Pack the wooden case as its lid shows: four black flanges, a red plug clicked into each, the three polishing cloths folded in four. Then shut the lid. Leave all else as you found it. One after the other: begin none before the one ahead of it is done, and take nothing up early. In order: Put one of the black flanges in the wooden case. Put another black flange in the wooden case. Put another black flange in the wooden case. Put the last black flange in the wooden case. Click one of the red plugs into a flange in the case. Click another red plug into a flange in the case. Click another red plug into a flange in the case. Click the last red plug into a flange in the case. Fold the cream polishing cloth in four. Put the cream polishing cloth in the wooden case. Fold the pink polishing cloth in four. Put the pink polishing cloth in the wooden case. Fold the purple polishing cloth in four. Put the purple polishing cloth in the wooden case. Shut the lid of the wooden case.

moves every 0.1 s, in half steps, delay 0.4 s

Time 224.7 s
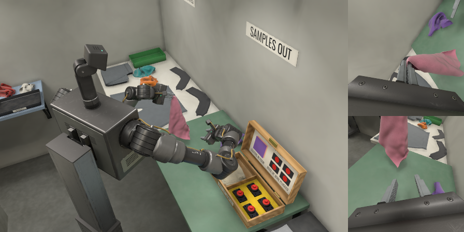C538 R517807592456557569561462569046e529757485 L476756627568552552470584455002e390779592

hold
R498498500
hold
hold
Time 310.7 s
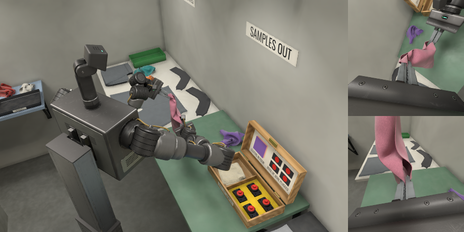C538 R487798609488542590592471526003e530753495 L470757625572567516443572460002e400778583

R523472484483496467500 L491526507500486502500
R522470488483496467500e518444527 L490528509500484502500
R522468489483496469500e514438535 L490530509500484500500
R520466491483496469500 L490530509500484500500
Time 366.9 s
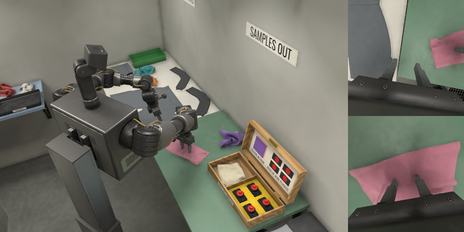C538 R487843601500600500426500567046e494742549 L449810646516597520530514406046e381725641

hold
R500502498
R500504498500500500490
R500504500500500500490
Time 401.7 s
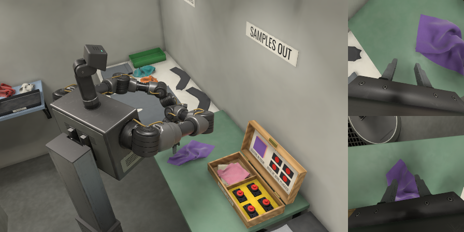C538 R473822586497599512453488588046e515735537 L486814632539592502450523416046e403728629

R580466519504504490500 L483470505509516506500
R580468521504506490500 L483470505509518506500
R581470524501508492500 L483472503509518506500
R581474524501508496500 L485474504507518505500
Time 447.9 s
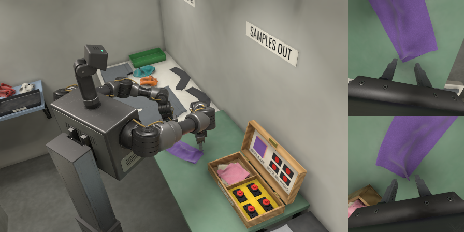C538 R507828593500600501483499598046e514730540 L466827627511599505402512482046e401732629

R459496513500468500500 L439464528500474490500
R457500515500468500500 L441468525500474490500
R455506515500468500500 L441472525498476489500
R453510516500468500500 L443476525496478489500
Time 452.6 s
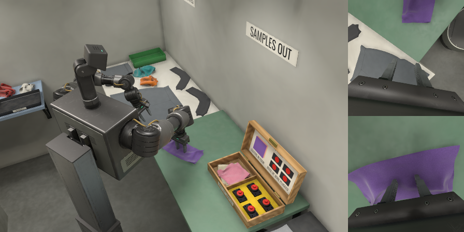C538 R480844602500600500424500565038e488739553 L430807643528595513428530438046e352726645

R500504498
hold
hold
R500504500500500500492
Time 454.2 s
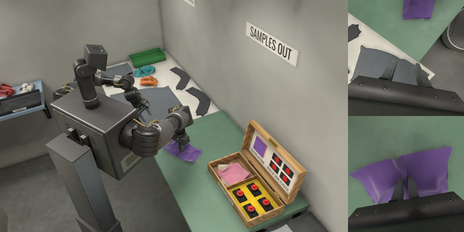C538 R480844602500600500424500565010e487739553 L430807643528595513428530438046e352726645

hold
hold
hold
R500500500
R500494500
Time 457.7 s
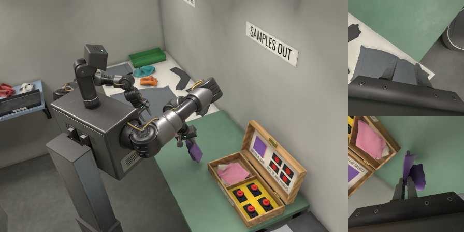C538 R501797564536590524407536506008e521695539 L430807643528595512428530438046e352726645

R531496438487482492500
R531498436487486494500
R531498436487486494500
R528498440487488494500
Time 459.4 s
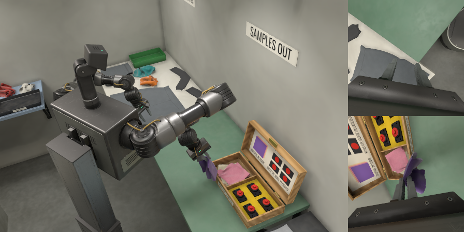C538 R516795533543589517417546468008e532694524 L430807643528595512428530438046e352726645

R504508501
R508516501498500502500
R512522504497500504500
R517530505497500506500
R521536508499500508500
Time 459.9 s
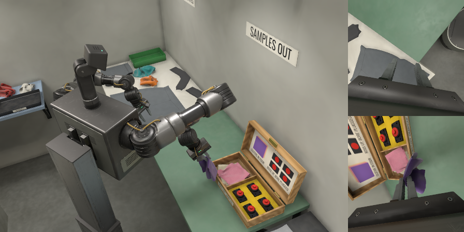C538 R517796533543589517417546468008e533695524 L430807643528595512428530438046e352726645

R525538508499500508500e536536429
R527534511496500510500e531540424
R529526511496500510500e529538424
R533520512499500508500e524532429
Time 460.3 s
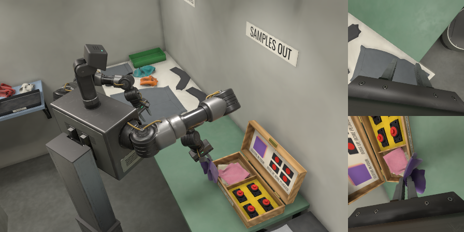C538 R520802534540590515416543467008e538699515 L430807643528595512428530438046e352726645

R533518512499500508500e515524444
R533518512498500510500e509512457
R532518513498500510500
R532518513497500508500
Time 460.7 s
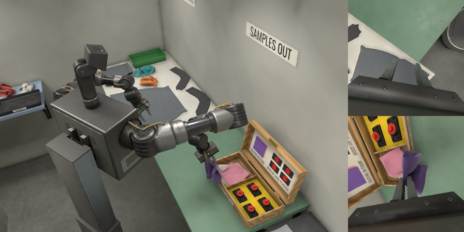C538 R526808536535593513413537466008e544707501 L430807643528595512428530438046e352726645

R532518513497500508500
R531516511496500510500
R531516511496500510500
R529516511498500510500
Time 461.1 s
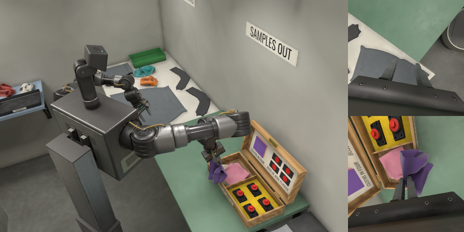C538 R534812539528595511411530465008e546709494 L430807643528595512428530438046e352726645

R529516511498500510500
R529516511496500510500
R529516511497500508500
R527518511497500508500
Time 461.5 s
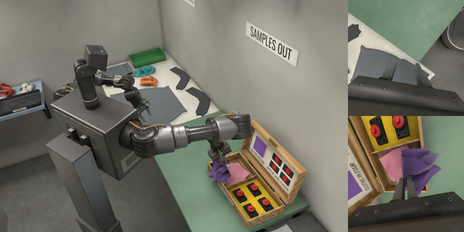C538 R539815541523597509409524465008e546710492 L430807643528595513428530438046e352726645

R529518511496500510500
R528516513496500510500
R527516511496500510500
R525516510497500508500
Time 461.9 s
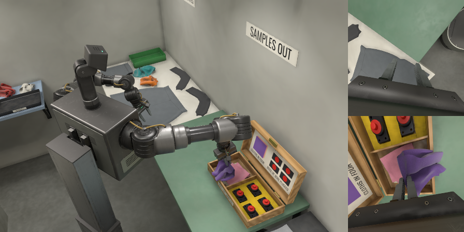C538 R545819543516598506408517464008e546712493 L430807643528595512428530438046e352726645

R523516508496500510500
R523516508496500510500
R521516508496500510500
R519516507496500510500
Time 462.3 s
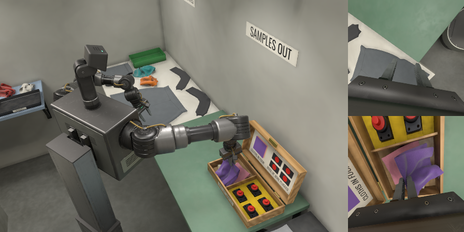C538 R551823546510599503407510464008e545714496 L430807643528595513428530438046e352726645

R519516507496500510500
R519516507496500510500
R517516507496500510500
R517514507497500508500
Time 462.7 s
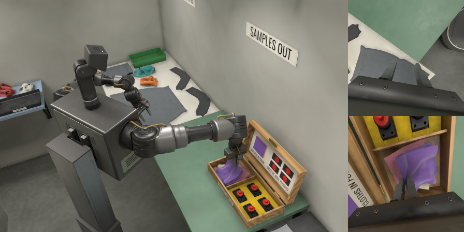C538 R555826547502600501407502464008e543717501 L430807643528595513428530438046e352726645

R515512507497500506500
R512510504497500506500
R506508501
R504504501500500502500
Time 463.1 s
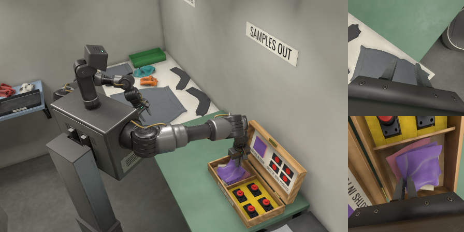C538 R559829549496600498407495464008e540721507 L430807643528595513428530438046e352726645

R502500500
hold
hold
hold
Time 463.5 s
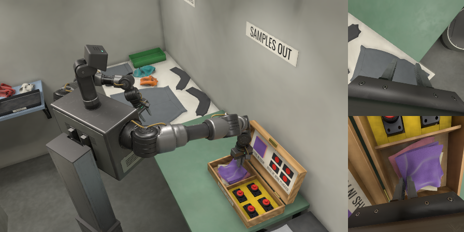C538 R561831550493600497407492464008e538724511 L430807643528595512428530438046e352726645

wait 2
R502500500
R502500500500500502510
R502500502
R504500503
R506500503
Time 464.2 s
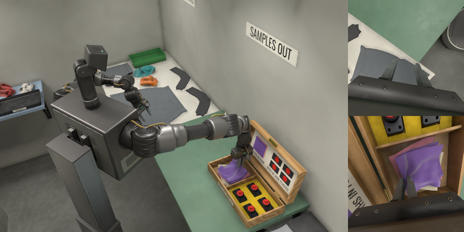C538 R561831550493600497407492464008e538724511 L430807643528595512428530438046e352726645

R506498503500500500508
R508498503
R508494503500500500503
R506488501
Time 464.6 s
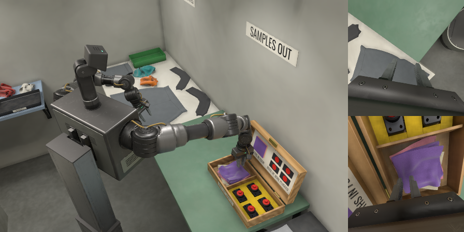C538 R562831550492600497407491464018e537724512 L430807643528595512428530438046e352726645

R504482501
R502478500
R500472502500500498500
R493464503503500494500
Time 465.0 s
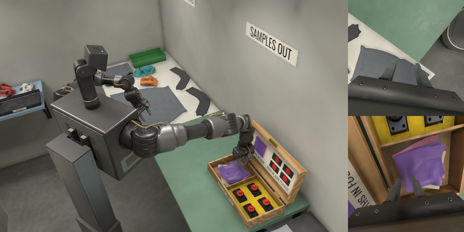C538 R563830551492600497407491464029e536724513 L430807643528595512428530438046e352726645

R489456504504500490503
R486452502504500488500
R486456502504500488500
R488464502504500490500
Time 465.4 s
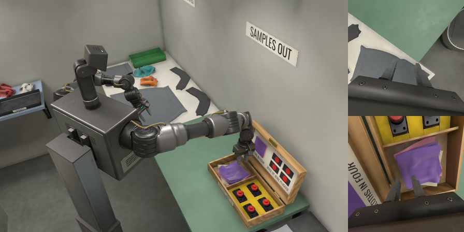C538 R563824551493600498407493464029e539719510 L430807643528595512428530438046e352726645

R491474503503500494500
R495484503
R498492502
R498496500500500500500
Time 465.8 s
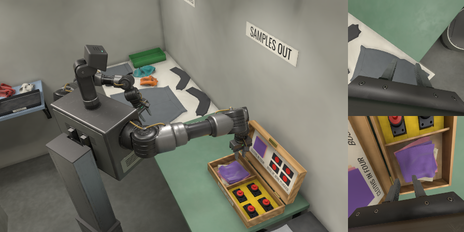C538 R560815552502600500407502464032e543711503 L430807643528595512428530438046e352726645

hold
hold
hold
R500496498500502498500
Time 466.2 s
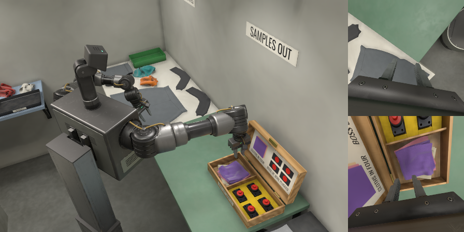C538 R560813552503600501407503464032e543709502 L430807643528595512428530438046e352726645

R499492496500506498504
R497482491503510496500
R496474487505516495508
R495464481505522493500
R495458479508524491506
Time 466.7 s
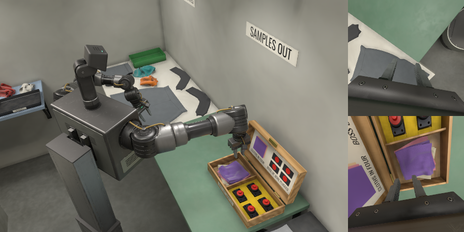C538 R560812552503600501407504465032e544709501 L430807643528595512428530438046e352726645

R496454477508526491500
R494452477508528491505
R496452477508530491500
R498454477506530491505e506472466 Le498500500
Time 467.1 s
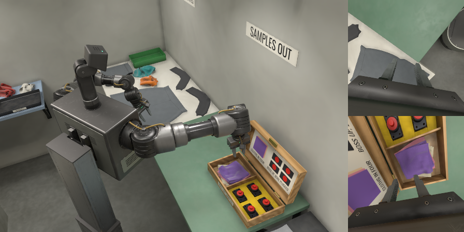C538 R559806549508600504403509477047e546705493 L430807643528595512428530438046e352726645

R504456478507528493500e503470470
R507458481507528493503e503476472
R513462482509530495500
R517464485511530498504
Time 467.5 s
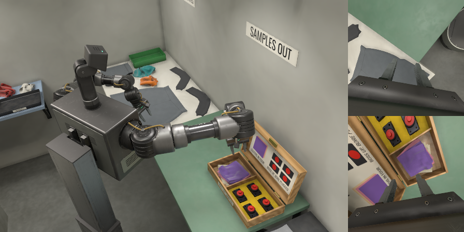C538 R558797544516598507401516498057e548700484 L430807643528595512428530438046e352726645

R521466483511528498500
R525466484511528498503
R525464486511528498500
R523466486511528498503
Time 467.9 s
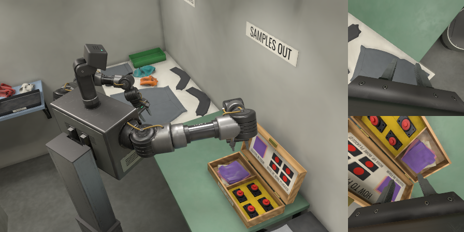C538 R560787540522597510404519522064e548696478 L430807643528595512428530438046e352726645

R525466486509530497500
R525464486511530498504
R525464486511530498500
R525466484511528496503
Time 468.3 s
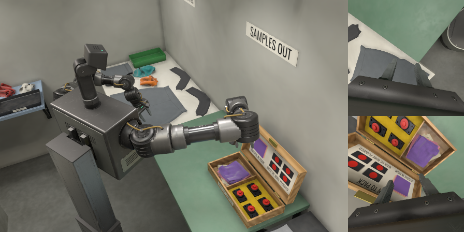C538 R565781537525596512410519540070e548693471 L430807643528595512428530438046e352726645

R525466484511528496500
R527468486511530498503
R532474489508530499500
R538482492510528500500 L500500500
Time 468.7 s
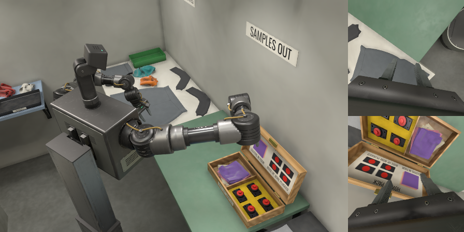C538 R570774534530595513421516559077e548691466 L430807643528595512428530438046e352726645

R547492498510528500500
R555498501510528502504
R556502505510528504500
R556504505510528504500
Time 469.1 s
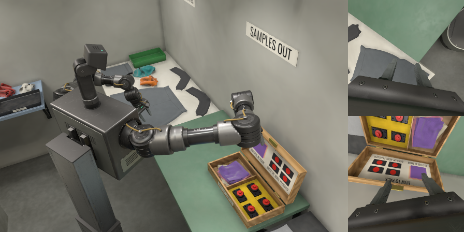C538 R576768531534593513436513575080e547690463 L430807643528595513428530438046e352726645

R548504506510524504500
R540504505508518501500e500496514
R526502502506512501500e500494512
R516498501504508501500e501500508
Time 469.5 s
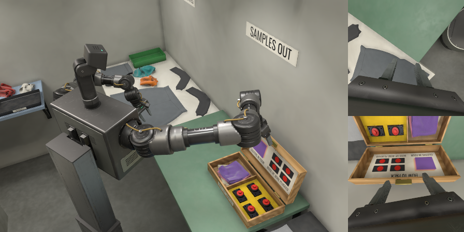C538 R587768532535593513452505588084e548691466 L430807643528595513428530438046e352726645

R508498501
R502500500
hold
hold
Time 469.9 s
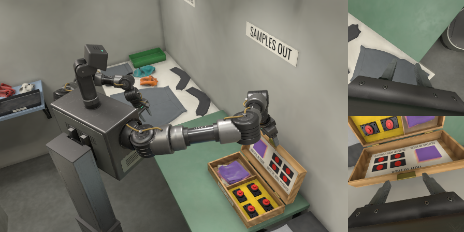C538 R594768533535593514463500593084e548691469 L430807643528595512428530438046e352726645

R500502500
R500504500
R502508500
R504512501500500500495
R506518503
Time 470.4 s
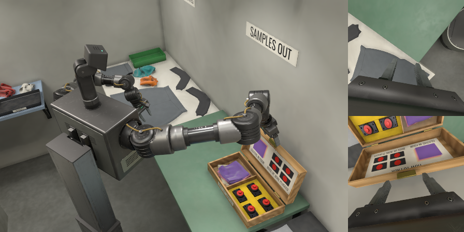C538 R595768533535593514464500593084e548692469 L430807643528595512428530438046e352726645

R506520503498500498494
R506522503
R506522503500500500497
R506518501
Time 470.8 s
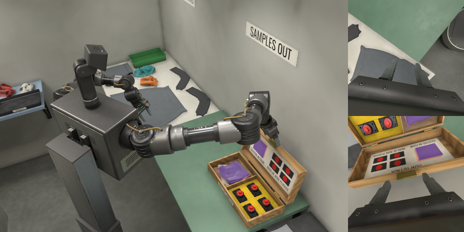C538 R596770533535593514464500593079e548693469 L430807643528595512428530438046e352726645

R504514501
R502510502
hold
R500502500
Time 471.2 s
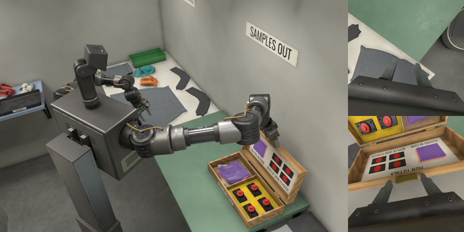C538 R597775533535593513464501593074e548695471 L430807643528595512428530438046e352726645

R500500500
hold
hold
R500500500500500500497
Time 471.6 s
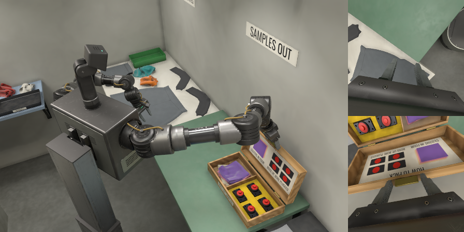C538 R597777534535593513464500593074e548696472 L430807643528595512428530438046e352726645

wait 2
R500500500500500500497
R500500500500500500497
hold
R500500498500500500497
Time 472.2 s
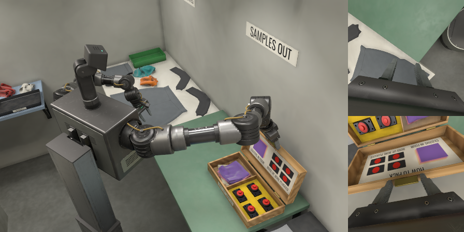C538 R598777534535593513464500593071e548696472 L430807643528595512428530438046e352726645

hold
R500500500500500500497
hold
R500500500500500500497
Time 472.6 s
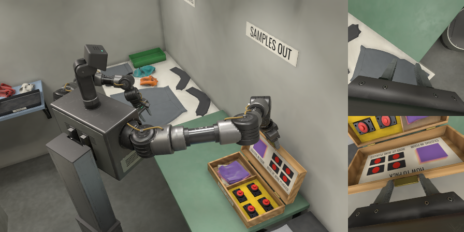C538 R598777534535593513464500593065e548696472 L430807643528595512428530438046e352726645

hold
R500500498500500500497
hold
hold
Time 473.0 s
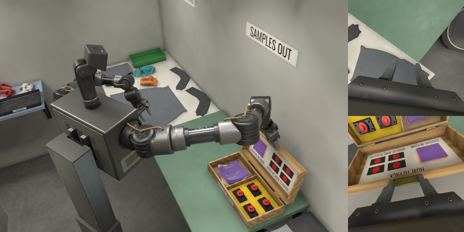C538 R598777534535593514464500593060e548696472 L430807643528595512428530438046e352726645

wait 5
R498498498
R496498497
R492498497
R487496494
R483496491500500500500
R479496490
